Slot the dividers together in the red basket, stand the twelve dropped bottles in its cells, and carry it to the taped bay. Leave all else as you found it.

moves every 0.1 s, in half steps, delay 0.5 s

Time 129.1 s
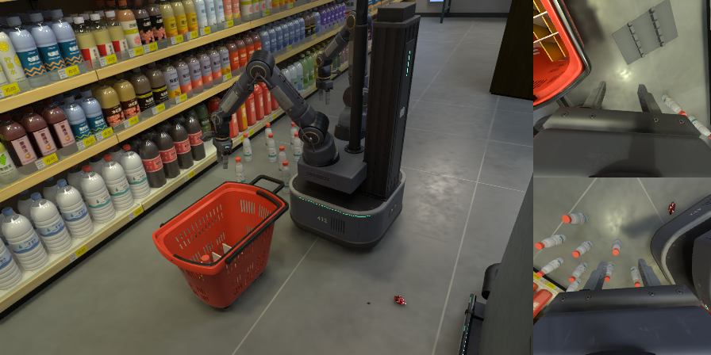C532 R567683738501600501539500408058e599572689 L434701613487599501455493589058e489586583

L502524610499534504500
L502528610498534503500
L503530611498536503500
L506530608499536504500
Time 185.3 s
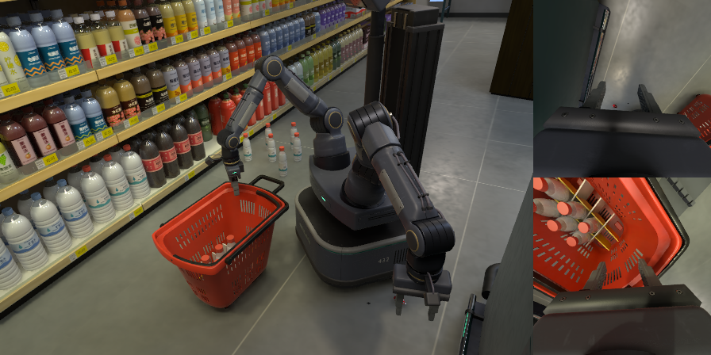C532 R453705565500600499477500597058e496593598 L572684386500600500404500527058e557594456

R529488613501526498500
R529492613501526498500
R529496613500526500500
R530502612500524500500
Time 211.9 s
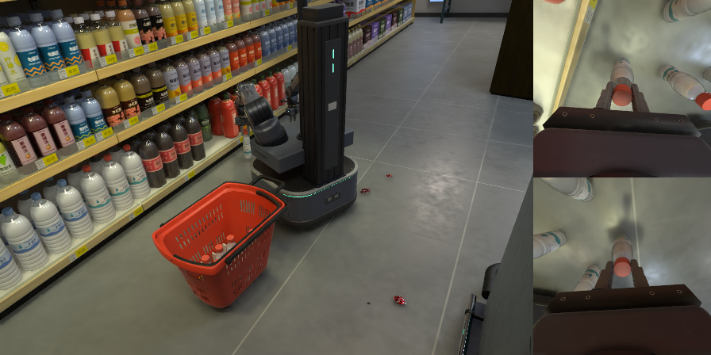C532 R526751830500600500560500580031e557637787 L446752798500600500599500488031e460656732

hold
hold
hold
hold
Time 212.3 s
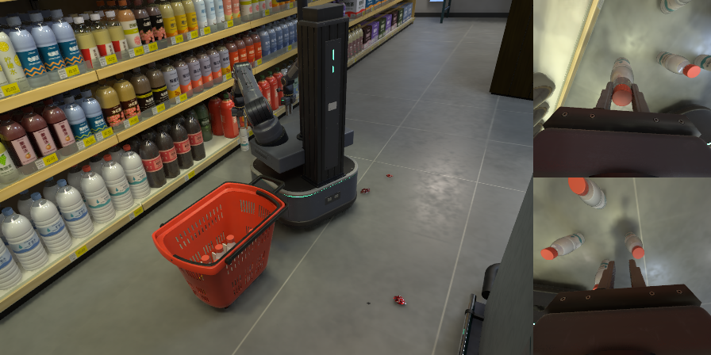C532 R519730824500600501565500576025e556620781 L443732786500600501600500491031e458628727

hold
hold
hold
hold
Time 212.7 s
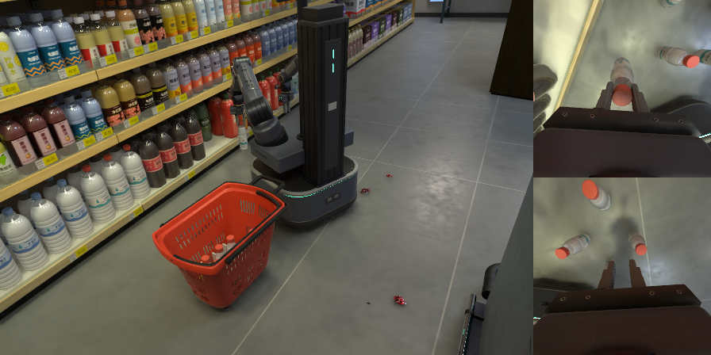C532 R516727823500600500567500574025e555616779 L442729783500600500600500492031e459621724

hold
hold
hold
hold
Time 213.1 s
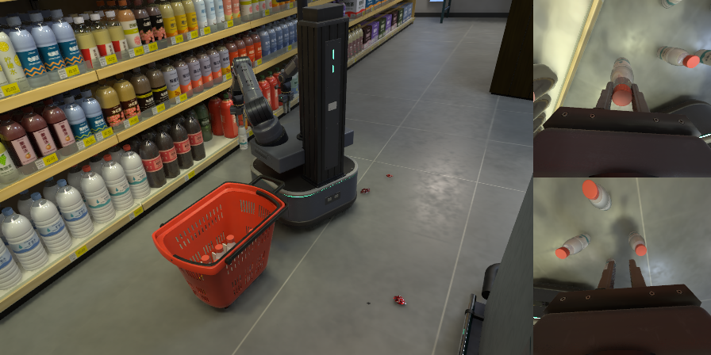C532 R516727823500600500567500575025e555616779 L442729783500600500600500492031e459621724

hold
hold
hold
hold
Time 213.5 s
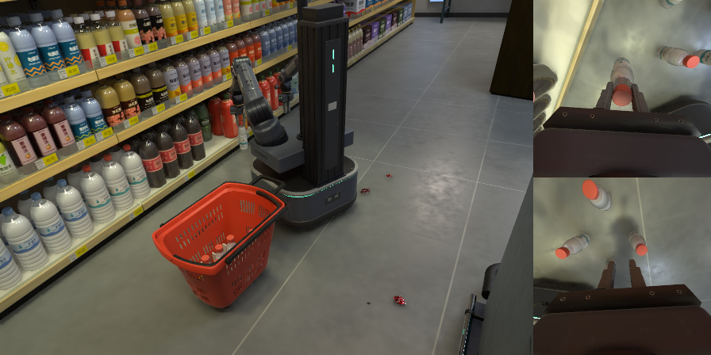C532 R516727823500600500567500575025e555616779 L442729783500600500600500492031e459621724

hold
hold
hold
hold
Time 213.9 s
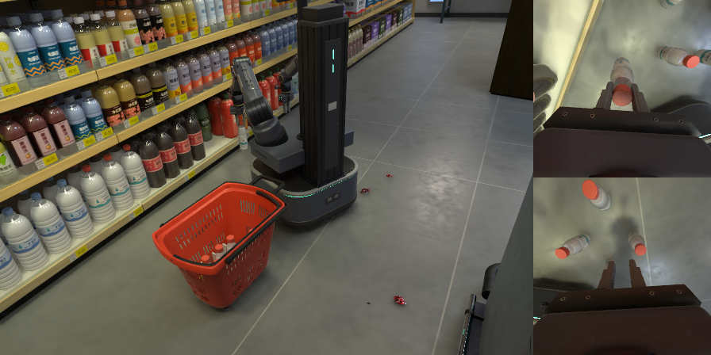C532 R516727823500600500567500575025e555616779 L442729783500600500600500492031e459621724

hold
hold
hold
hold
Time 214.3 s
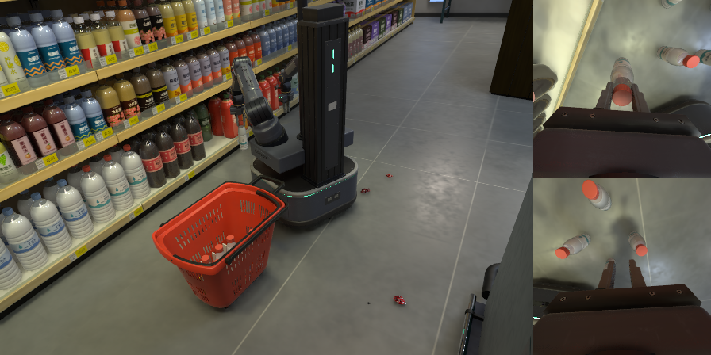C532 R516727823500600500567500575025e555616779 L442729783500600500600500492031e459621724

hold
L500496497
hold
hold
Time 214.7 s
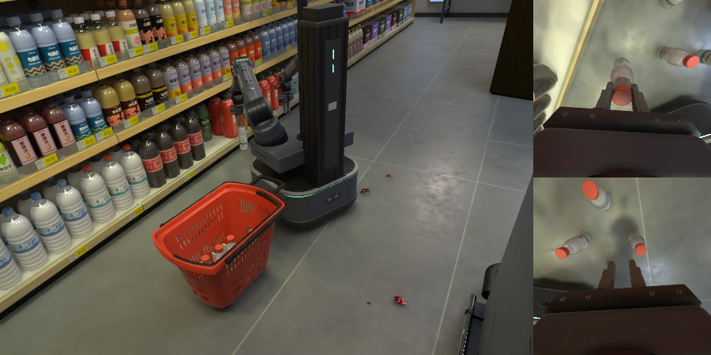C532 R516727823500600500567500575025e555616779 L442729783500600500600500492031e459621724

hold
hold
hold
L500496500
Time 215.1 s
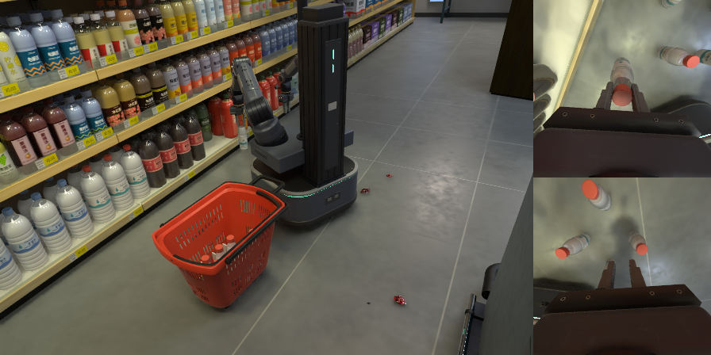C532 R516727823500600500567500575025e555616779 L442729783500600500600500492031e459621724

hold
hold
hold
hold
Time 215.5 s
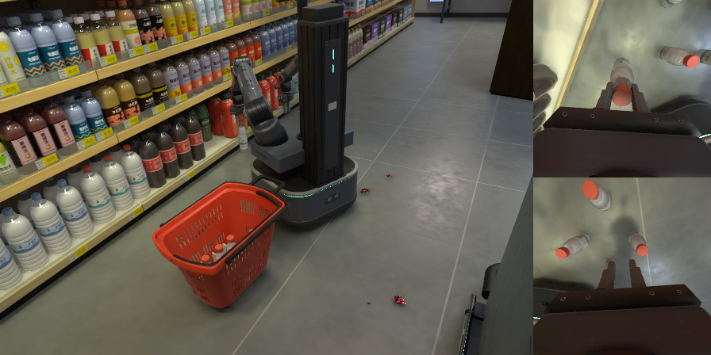C532 R516727823500600500567500575025e555616779 L442729783500600500600500492031e459621724

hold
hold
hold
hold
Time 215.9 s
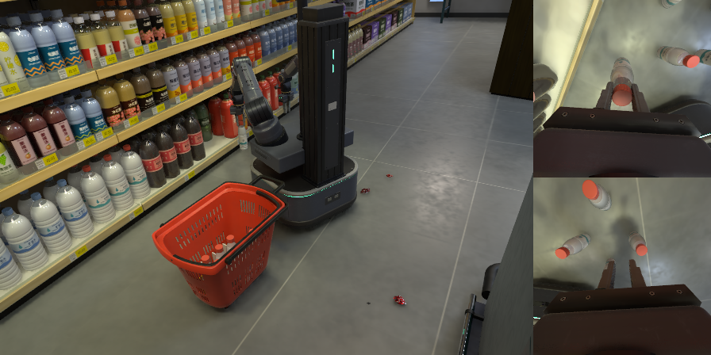C532 R516727823500600500567500575025e555616779 L442729783500600500600500492031e459621724

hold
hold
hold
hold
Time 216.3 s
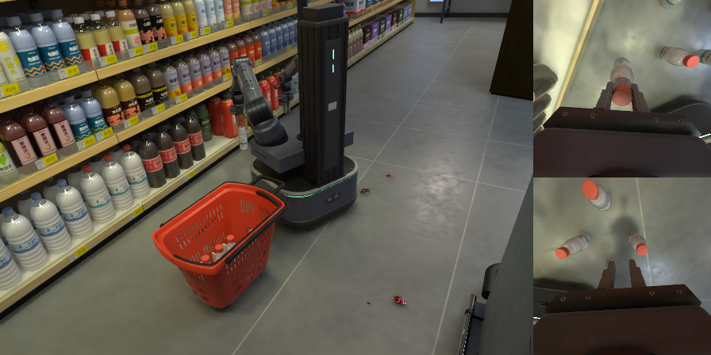C532 R516727823500600500567500575025e555616779 L442729783500600500600500492031e459621724

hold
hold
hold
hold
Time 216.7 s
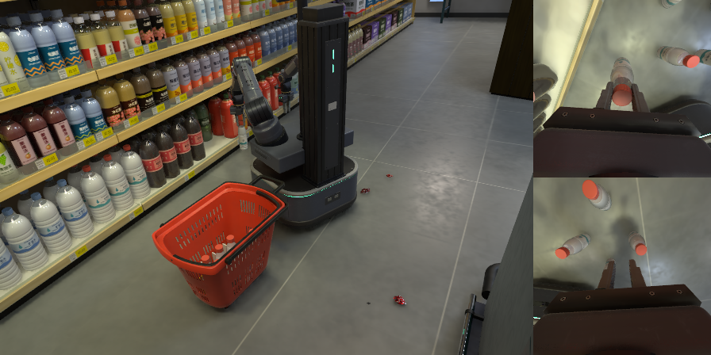C532 R516727823500600500567500575025e555616779 L442729783500600500600500492031e459621724

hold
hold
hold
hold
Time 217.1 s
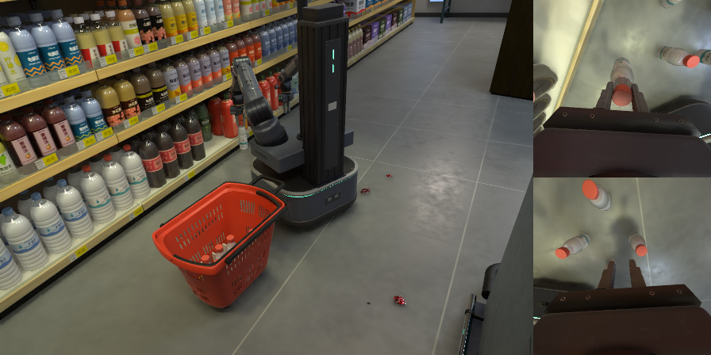C532 R516727823500600500567500575025e555616779 L442729783500600500600500492031e459621724

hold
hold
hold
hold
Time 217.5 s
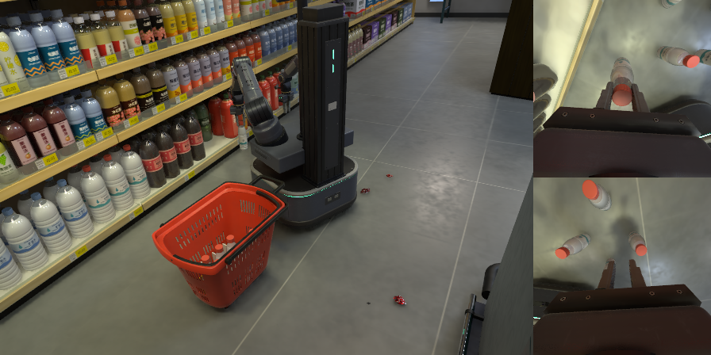C532 R516727823500600500567500575025e555616779 L442729783500600500600500492031e459621724

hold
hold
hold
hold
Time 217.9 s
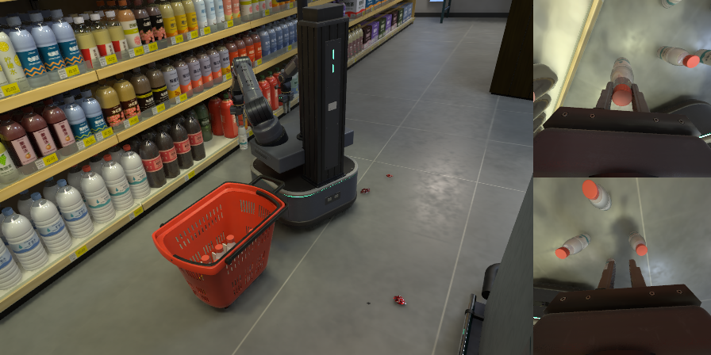C532 R516727823500600500567500575025e555616779 L442729783500600500600500492031e459621724

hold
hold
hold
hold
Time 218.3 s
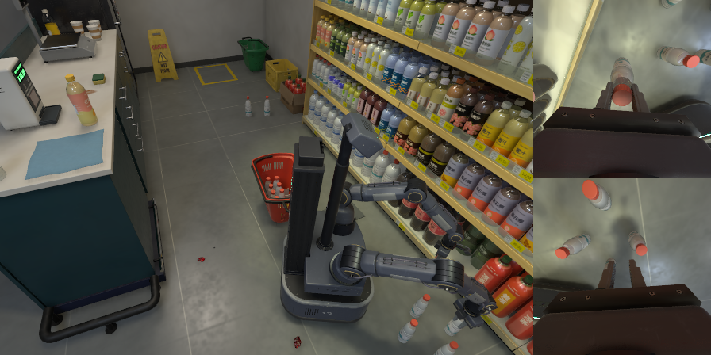C541 R714844386500600500518500402025e655732383 L728845469500600500432500427031e672737492

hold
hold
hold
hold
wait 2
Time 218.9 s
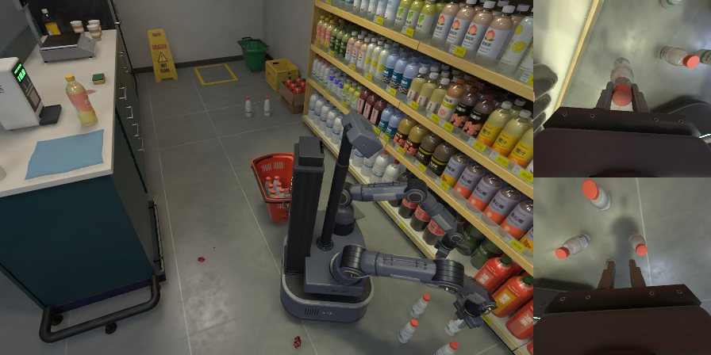C541 R714844386500600500518500402025e655732383 L728845469500600500432500427031e672737492

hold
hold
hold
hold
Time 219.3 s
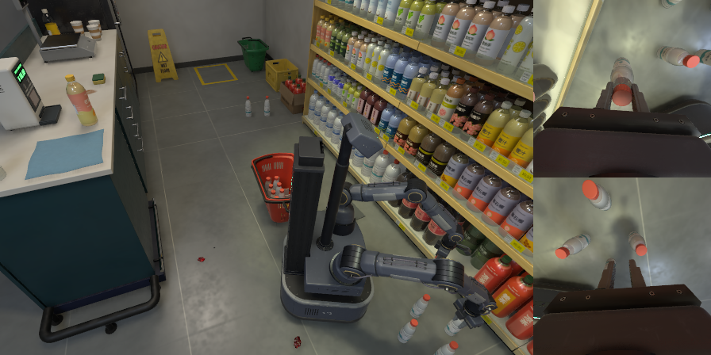C541 R714844386500600500518500402025e655732383 L728845469500600500432500427031e672737492

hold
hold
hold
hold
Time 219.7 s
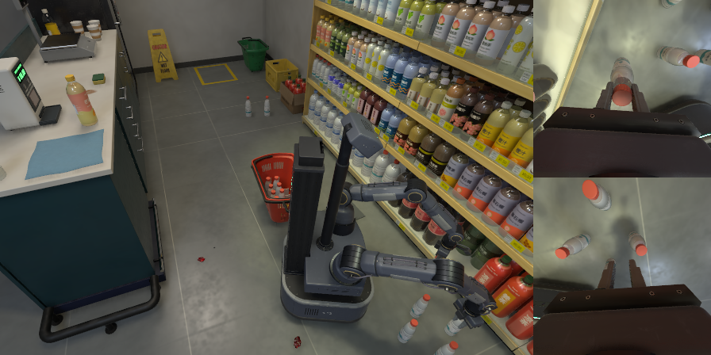C541 R714844386500600500518500402025e655732383 L728845469500600500432500427031e672737492

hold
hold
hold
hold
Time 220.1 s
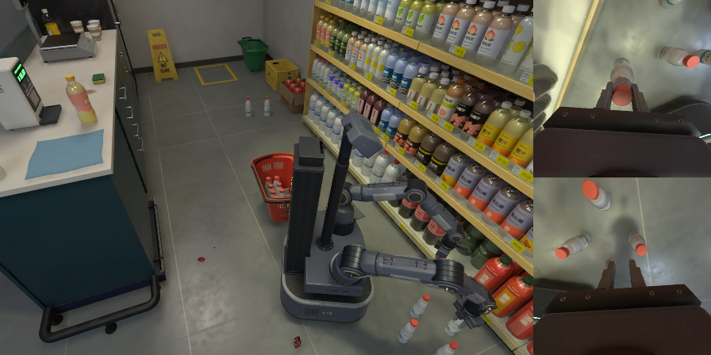C541 R714844386500600500518500402025e655732383 L728845469500600500432500427031e672737492

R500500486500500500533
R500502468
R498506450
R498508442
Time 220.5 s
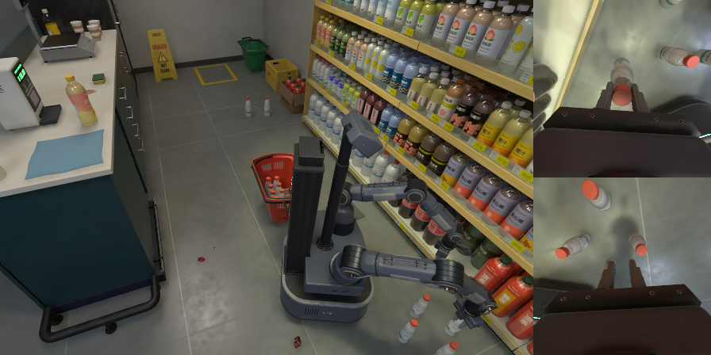C541 R714844386500600500518500402025e655732383 L728845469500600500432500427031e672737492

R500508448
R502506462
R500502480
hold
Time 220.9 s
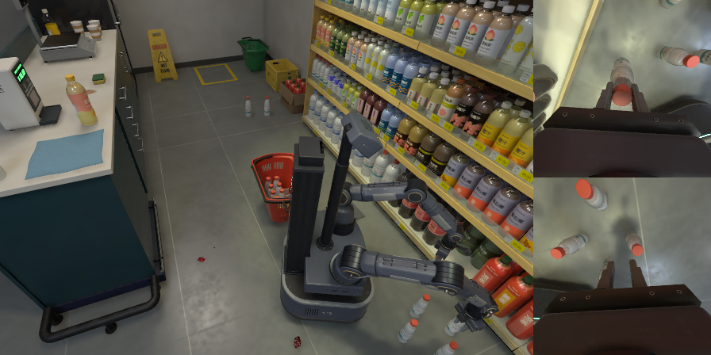C541 R714844382500600500518500402034e655733381 L728845469500600500432500427031e672737492

hold
hold
R498524502
R498554502
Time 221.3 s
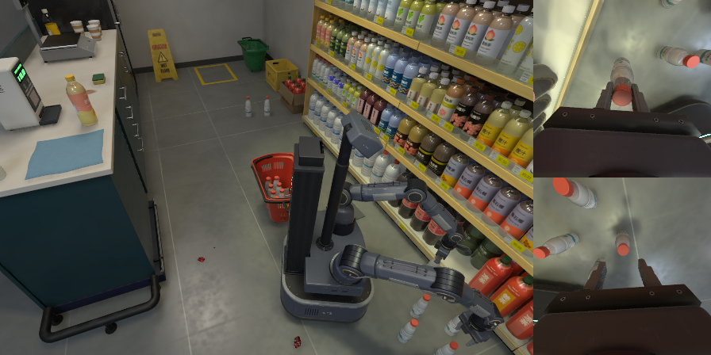C541 R714846372500600500518500402058e654737377 L728845469500600500432500427031e672737492

R498586502
R500598502
R500598502
R500582500
R500558498
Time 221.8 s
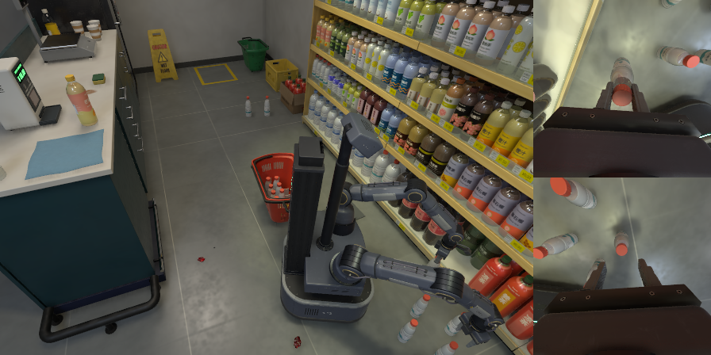C541 R714848372500600500518500402058e654738377 L728845469500600500432500427031e672737492

R498538500
R500518500
hold
hold
